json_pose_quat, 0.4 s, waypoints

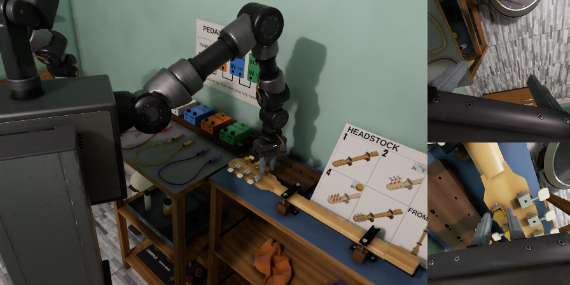R 146 -675 92, -1 0 -100, -19 98 0, 28. L 454 -52 211, 0 0 -100, 0 100 0, 110. Base. Camera -745 -138 829, 79 -30 -53, -33 -94 3
{"right": {"position": [0.146, -0.675, 0.092], "rotation": [0.003, 0.096, -0.995, 0.000], "gripper": 0.028}, "left": {"position": [0.454, -0.052, 0.211], "rotation": [0.000, 0.000, -1.000, 0.000], "gripper": 0.110}, "base": [0.000, 0.000, 0.000]}

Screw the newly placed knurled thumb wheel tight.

{"right": {"position": [0.145, -0.675, 0.092], "rotation": [0.003, 0.564, -0.826, -0.001]}, "left": {"position": [0.454, -0.051, 0.211]}}
